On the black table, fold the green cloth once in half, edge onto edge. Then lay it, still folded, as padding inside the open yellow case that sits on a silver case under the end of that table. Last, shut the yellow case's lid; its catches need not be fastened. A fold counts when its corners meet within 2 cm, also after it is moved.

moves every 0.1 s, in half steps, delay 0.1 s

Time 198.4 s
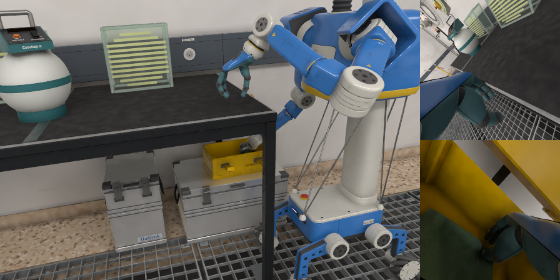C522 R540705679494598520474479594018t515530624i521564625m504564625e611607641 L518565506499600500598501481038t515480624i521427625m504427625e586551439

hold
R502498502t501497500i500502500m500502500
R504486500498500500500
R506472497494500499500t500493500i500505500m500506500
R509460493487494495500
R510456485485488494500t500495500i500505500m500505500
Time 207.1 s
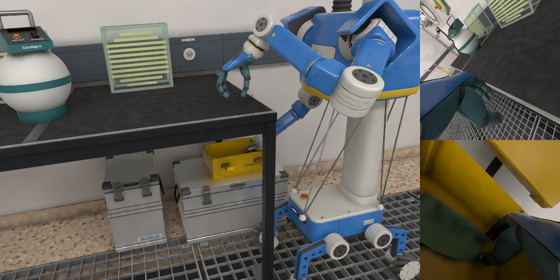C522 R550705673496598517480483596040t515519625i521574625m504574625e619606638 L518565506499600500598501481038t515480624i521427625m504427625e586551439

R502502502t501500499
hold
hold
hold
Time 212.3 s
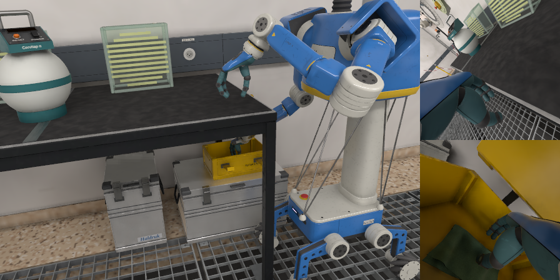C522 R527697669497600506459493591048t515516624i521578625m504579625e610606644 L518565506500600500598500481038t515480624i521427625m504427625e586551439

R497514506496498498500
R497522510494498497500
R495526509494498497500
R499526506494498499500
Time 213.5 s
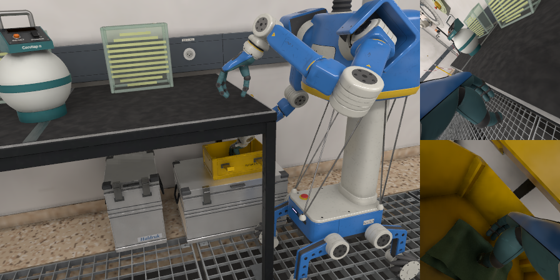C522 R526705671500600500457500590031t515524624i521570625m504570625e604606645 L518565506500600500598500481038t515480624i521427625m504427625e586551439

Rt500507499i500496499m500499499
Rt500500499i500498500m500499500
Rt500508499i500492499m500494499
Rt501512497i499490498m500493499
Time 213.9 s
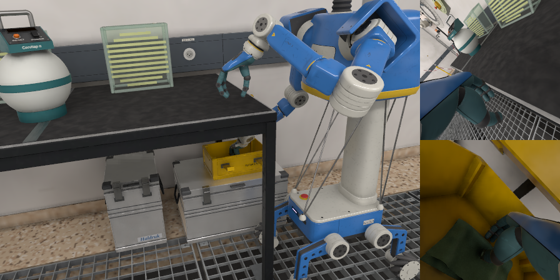C522 R526705671500600500457500590025t515527623i521566625m504568625e604606645 L518565506500600500598500481038t515480624i521427625m504427625e586551439

Rt500500501i500500501m500498500
Rt500500501i500499500m500499500
Rt500504499i500496499m500498499
Rt501513496i500490497m500495499
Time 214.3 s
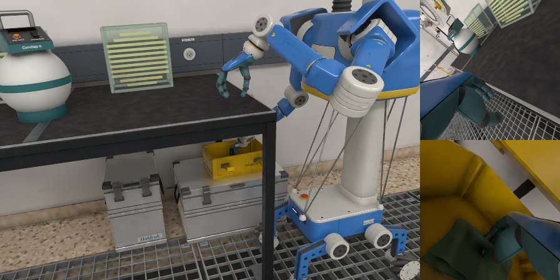C522 R526705671500600500457500590016t516532623i521562624m504565624e604606645 L518565506500600500598500481038t515480624i521427625m504427625e586551439

Rt501514496i500490498m500494499
Ri500493498
Rt501506498m500496499
Rt501507498i499494498m500497500
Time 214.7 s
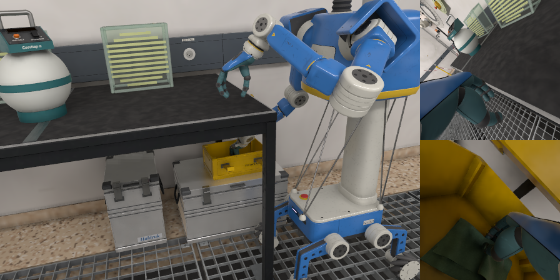C522 R526705671500600500457500590000t516542621i521555623m504559623e604606645 L518565506500600500598500481038t515480624i521427625m504427625e586551439

Rm500497500
Rt501507498i499493498
Rt501508497i500491497m500497499
hold
Rt501509497
hold
Rm500498500
Ri499491497
Rt501510497
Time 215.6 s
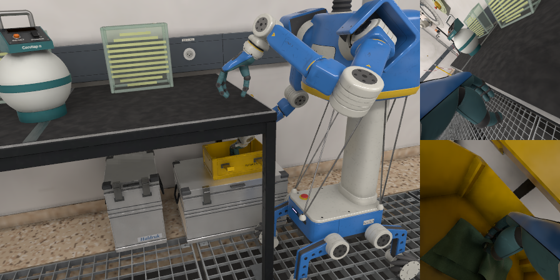C522 R526705671500600500457500590000t516542622i522555624m504555624e604606645 L518565506500600500598500481038t515480624i521427625m504427625e586551439

R502494498502502500500i499490497m500497499
R502486496506502501500t501511496
R501478494509502505500i499489496m500497499
R501474494511502507500m501497499
R502474496513504507500t501512496
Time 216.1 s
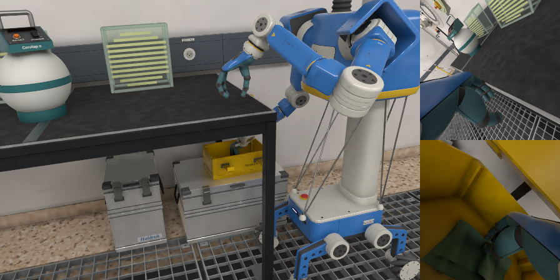C522 R526702670498600505458495591000t516542622i522555625m504554624e606606643 L518565506500600500598500481038t515480624i521427625m504427625e586551439

R502474498515506508500
R500474498515506510500i498489496
R500472498515506510500i498488496m500497499
R500474500515504510500t501512495
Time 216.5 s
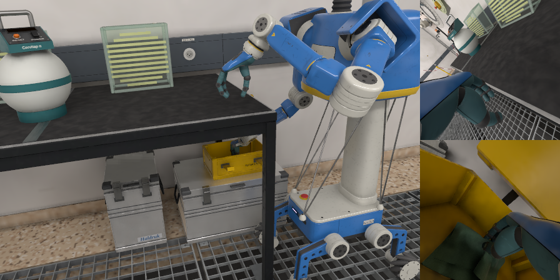C522 R525697670492598515462483591000t516542623i521555625m505554624e609607641 L518565506500600500598500481038t515480624i521427625m504427625e586551439

R500476500515504510500t501513495i499487495m500496499
R498478500518504512500
R498478500520506512500
R498480500520506512500
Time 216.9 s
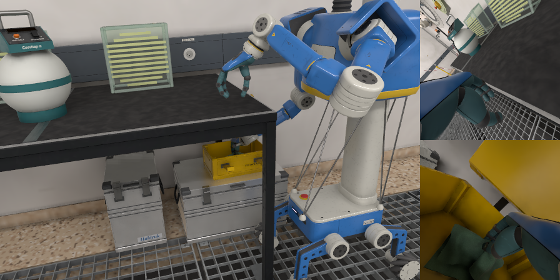C522 R525693671485595527467469589000t516542623i520555625m505553624e610608638 L518565506500600500598500481038t515480624i521427625m504427625e586551439

R498480502520506512500
R498480504519506510500
R498482502519504510500
R498484500515504510500
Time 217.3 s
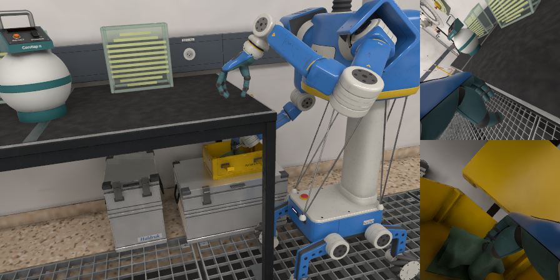C522 R524689672480589540473455585000t516542623i520555625m505553624e609609635 L518565506500600500598500481038t515480624i521427625m504427625e586551439

R498486500513504509500
R498490502509502505500
hold
hold
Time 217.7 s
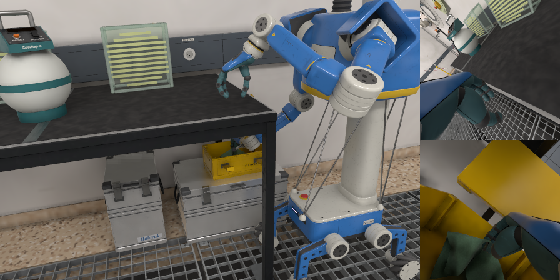C522 R523686672476584548477447582000t516541623i520555625m505553624e607609635 L518565506500600500598500481038t515480624i521427625m504427625e586551439

R502498500
hold
hold
hold
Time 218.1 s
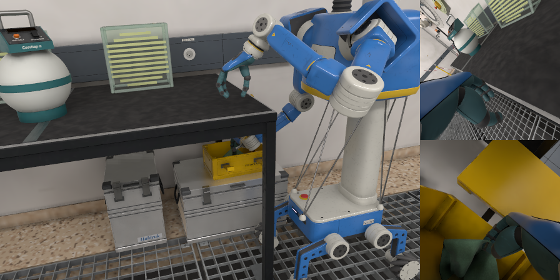C522 R523686672476584548477447582000t516541623i520555625m505553624e607609635 L518565506500600500598500481038t515480624i521427625m504427625e586551439

R504498500
hold
hold
hold
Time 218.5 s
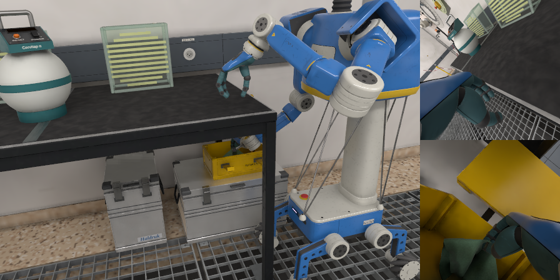C522 R524686672476584548477447582000t516541623i520555625m505553624e608609635 L518565506500600500598500481038t515480624i521427625m504427625e586551439

hold
hold
hold
hold
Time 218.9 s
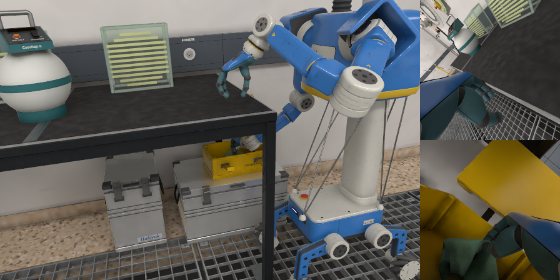C522 R524686672476584548477447582000t516541623i520555625m505553624e608609635 L518565506500600500598500481038t515480624i521427625m504427625e586551439

hold
hold
hold
R500484500502502502500
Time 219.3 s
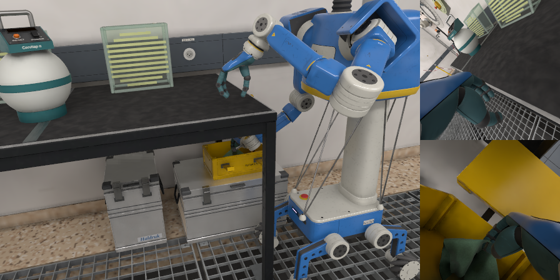C522 R524686672476584548477447582000t516541623i520555625m505553624e608609635 L518565506500600500598500481038t515480624i521427625m504427625e586551439

R500470500504502502500
R500462498506500503500e513496509
R500462498508500503500
R502464500508500503500
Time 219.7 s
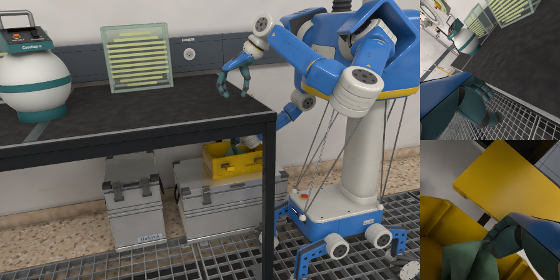C522 R524680672475582551479443580000t516541623i520555625m505553624e610608636 L518565506499600500598500481038t515480624i521427625m504427625e586551439

R502468500506500501500
R500478500
hold
hold
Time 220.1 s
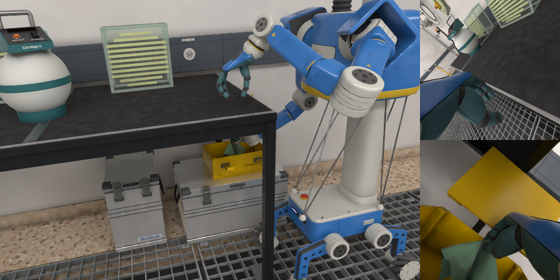C522 R524676672474580554479441578000t516541623i520555625m505553624e612608636 L518565506500600500598500481038t515480624i521427625m504427625e586551439

hold
hold
hold
hold
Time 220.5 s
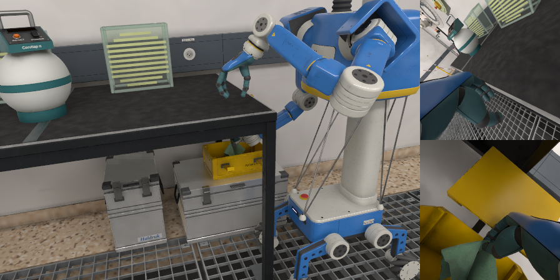C522 R524676672474580554479441578000t516541623i520555625m505553624e612608636 L518565506500600500598500481038t515480624i521427625m504427625e586551439

hold
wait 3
R503512494494500499500
R505524487490500497500
R506524481485500496500
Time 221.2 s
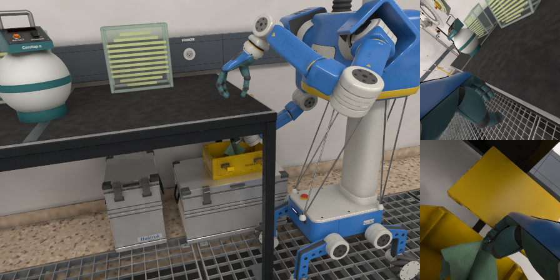C522 R524678671475582552478443580000t516541623i520555625m505553624e612608635 L518565506500600500598500481038t515480624i521427625m504427625e586551439

R508518479483502492500e501498506
R507512477481502490500e500496516
R507510477481502490500e501498512
R505510477481502492500
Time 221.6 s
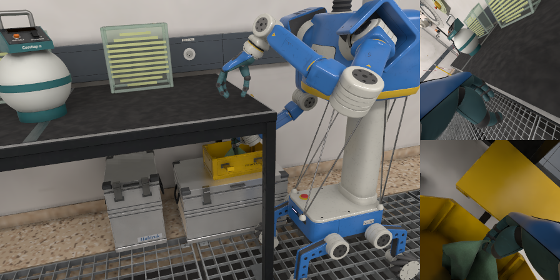C522 R525682666480589541476455586000t516541623i520555625m505553624e612608637 L518565506500600500598500481038t515480624i521427625m504427625e586551439

R506510481481502492500
R506508483481500492500
R506508483481500492500
R506508483481500492500
